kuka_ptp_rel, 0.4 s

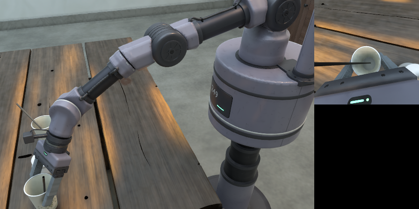R joints -5 94 30 20 34 125, 773 122 831, 47 27 -84, 49 -87 -1, 79. Torso joints 257. Camera 589 703 1517, -23 -77 -59, -96 28 0

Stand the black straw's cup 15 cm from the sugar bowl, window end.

PTP_REL {A1 -0.07, A2 2.05, A3 -3.18, A4 -1.52, A5 1.01, A6 1.08}
GRIP(107.2)
